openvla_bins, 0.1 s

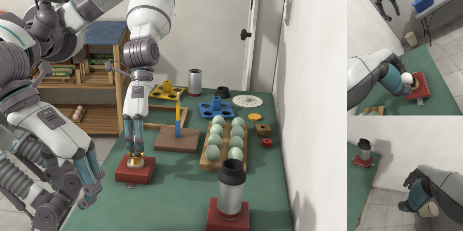R -186 133 685, -1 90 44, 86 23 -45, 56, tips 21 20 153, 30 96 155, 6 96 155. L -110 72 1071, -1 90 45, -4 -45 89, 50, tips 21 -23 153, 30 -93 154, 6 -94 155. Camera 660, 1 -89 -45

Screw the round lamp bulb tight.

128 128 128 128 128 128 119 128 128 128 128 128 128 128 128 128 128 128 128 128 114 121 107 128 128 128 128 128 128 128 128 128
